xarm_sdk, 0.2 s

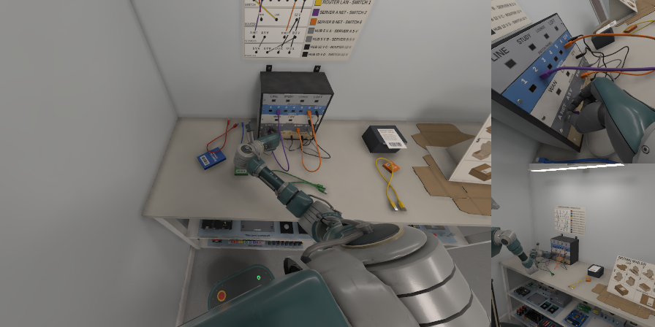R 605 -339 91, 87 -38 -31, -40 -92 0, 0, tips 16 41 122, 17 55 124, 6 44 69, -10 41 61, -21 40 56. Base. Camera 121 -31 632, 53 -21 -82, -37 -93 0
arm.set_servo_cartesian([605.4, -339.3, 91.2, 179.6, -71.8, -23.4])
arm.set_gripper_position(0)
arm.move_thumb(15.9, 40.9, 122.5)
arm.move_index(17.2, 54.5, 123.5)
arm.move_middle(6.5, 43.8, 68.7)
arm.move_ring(-9.7, 40.8, 60.9)
arm.move_little(-21.3, 39.9, 55.6)
base.move(0.0, 0.0, 0.0)

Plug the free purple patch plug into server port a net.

arm.set_servo_cartesian([590.9, -332.9, 97.4, 179.4, -72.0, -23.2])
arm.set_gripper_position(108)
arm.move_thumb(14.9, 27.3, 124.4)
arm.move_index(14.8, 65.8, 125.6)
arm.move_middle(6.5, 43.3, 73.8)
arm.move_ring(-9.9, 40.1, 64.7)
arm.move_little(-20.8, 39.3, 58.7)
base.move(-0.1, 0.1, 0.0)
